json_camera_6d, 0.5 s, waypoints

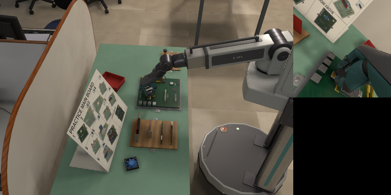R 13 -24 1664, 11 71 70, -99 3 13, 16, tips 14 31 122, 24 61 123, 5 63 123, -8 28 67, -16 31 57. Base. Camera 1228, 0 -71 -71
{"arm": {"position": [0.013, -0.024, 1.664], "rotation": [-0.077, 0.704, -0.706, -0.991, 0.026, 0.134], "gripper": 0.016, "thumb": [0.014, 0.031, 0.122], "index": [0.024, 0.061, 0.123], "middle": [0.005, 0.063, 0.123], "ring": [-0.008, 0.028, 0.067], "little": [-0.016, 0.031, 0.057]}, "base": [0.000, 0.000, 0.000]}

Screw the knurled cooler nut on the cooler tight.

{"arm": {"position": [0.012, -0.025, 1.666], "rotation": [-0.937, 0.258, -0.235, -0.346, -0.595, 0.726], "gripper": 0.002, "thumb": [0.019, 0.057, 0.111], "index": [0.022, 0.048, 0.119], "middle": [0.006, 0.050, 0.117], "ring": [-0.008, 0.028, 0.064], "little": [-0.016, 0.031, 0.057]}, "base": [0.000, 0.000, 0.000]}
